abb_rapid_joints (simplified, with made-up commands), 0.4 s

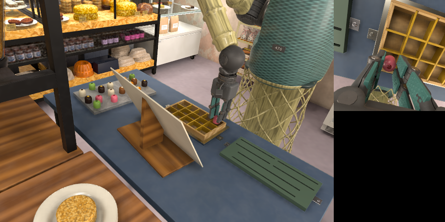R joints 123 19 41 112 -67 -47 77, 660 -34 62, 0 0 -100, -13 -99 0, 25. Torso joints 659. Camera 1456 272 586, -69 -48 -54, -61 78 10
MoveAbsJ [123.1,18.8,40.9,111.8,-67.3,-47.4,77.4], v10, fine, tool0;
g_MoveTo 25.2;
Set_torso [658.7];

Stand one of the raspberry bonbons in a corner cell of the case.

MoveAbsJ [121.6,18.4,40.6,111.4,-68.9,-46.6,78.4], v50, fine, tool0;
g_MoveTo 21.9;
